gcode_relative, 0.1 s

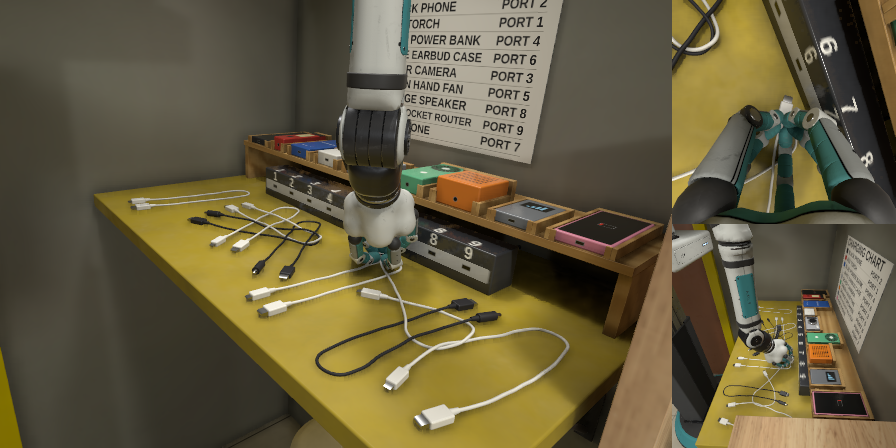R 523 -124 17, 49 34 -81, 34 -92 -18, 9, tips 0 -13 146, 9 -3 144, 7 9 145, -5 11 145, -10 -6 145. Base. Camera 28 -582 300, 62 71 -34, 77 -64 5

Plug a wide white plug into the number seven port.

G91 G1 X-0.5 Y0.5 Z4.5 A0.0 B0.0 C0.0 S0.0
